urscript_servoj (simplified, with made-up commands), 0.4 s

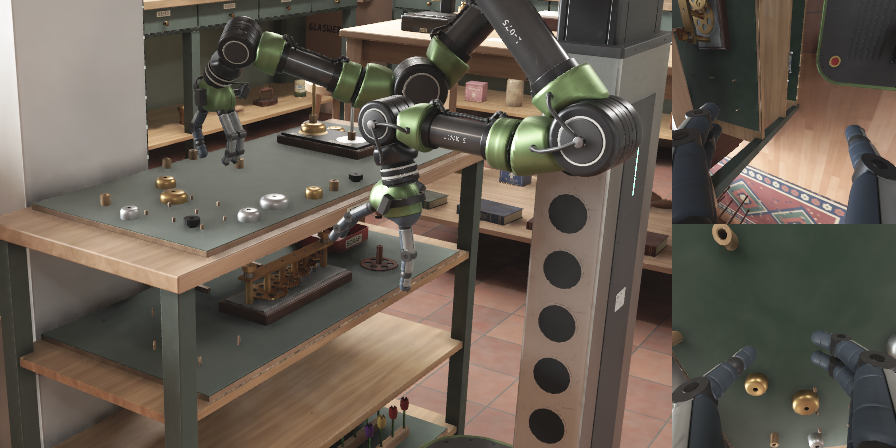R joints -34 32 77 -25 -78 -142, 615 91 72, -2 -1 -100, -100 9 2, 57, tips 0 -38 145, 12 37 147, -12 36 146. L joints -3 -51 143 0 -108 0, 176 217 -8, 39 -2 -92, -92 5 -39, 126, tips 0 75 145, 12 -74 147, -12 -74 147. Torso joints 577. Base. Camera -638 1573 565, 52 -80 -31, -83 -55 3
right: servoj([-0.5987, 0.5560, 1.3476, -0.4281, -1.3658, -2.4867])
right: rq_move(140)
right: set_thumb([0.000, -0.038, 0.145])
right: set_index([0.012, 0.037, 0.147])
right: set_middle([-0.012, 0.036, 0.146])
left: servoj([-0.0563, -0.8960, 2.4879, -0.0002, -1.8921, 0.0070])
left: rq_move(0)
left: set_thumb([0.000, 0.075, 0.145])
left: set_index([0.012, -0.074, 0.147])
left: set_middle([-0.012, -0.074, 0.147])
set_torso([0.577])
set_base([0.000, 0.000, 0.0000])

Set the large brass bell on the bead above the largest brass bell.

right: servoj([-0.7647, 0.7542, 0.9526, -0.4777, -1.2029, -2.3465])
right: rq_move(139)
set_base([0.000, 0.000, -0.0001])
